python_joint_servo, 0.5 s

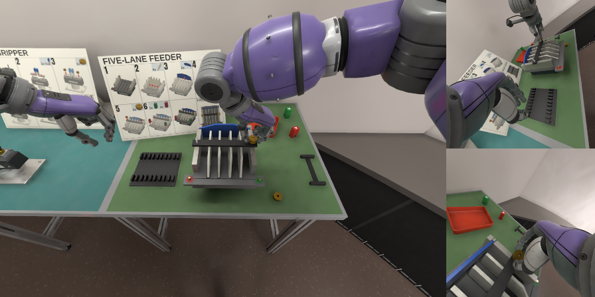R joints 127 13 -114 93 87 -103 156, 496 -88 151, 0 -1 -100, 17 -99 1, 19, tips 14 28 124, 25 62 125, 6 62 126, -10 43 56. L joints 120 84 -96 111 107 -56 -28, 450 305 197, 0 0 -100, -64 77 0, 16, tips 15 -32 124, 24 -62 125, 6 -62 125, -10 -41 65. Torso joints 444. Base. Head 0 50. Camera 158 0 504, 64 0 -76, 0 -100 0
right.servo_j([2.218, 0.233, -1.995, 1.623, 1.517, -1.793, 2.728])
right.gripper.move(0.019)
right.move_thumb(0.014, 0.028, 0.124)
right.move_index(0.025, 0.062, 0.125)
right.move_middle(0.006, 0.062, 0.126)
right.move_ring(-0.010, 0.043, 0.056)
left.servo_j([2.102, 1.459, -1.675, 1.929, 1.874, -0.980, -0.496])
left.gripper.move(0.016)
left.move_thumb(0.015, -0.032, 0.124)
left.move_index(0.024, -0.062, 0.125)
left.move_middle(0.006, -0.062, 0.125)
left.move_ring(-0.010, -0.041, 0.065)
torso.move(0.444)
base.move(0.000, 0.000, 0.000)
head.move(-0.001, 0.870)

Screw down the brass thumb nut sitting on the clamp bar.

right.servo_j([2.325, 0.383, -2.064, 1.943, 1.225, -1.540, 2.310])
right.gripper.move(0.027)
right.move_thumb(0.014, 0.024, 0.124)
right.move_index(0.025, 0.067, 0.125)
right.move_middle(0.005, 0.068, 0.125)
right.move_ring(-0.010, 0.042, 0.056)
left.servo_j([2.106, 1.460, -1.673, 1.931, 1.873, -0.983, -0.493])
left.move_thumb(0.015, -0.031, 0.124)
left.move_index(0.024, -0.063, 0.125)
torso.move(0.443)
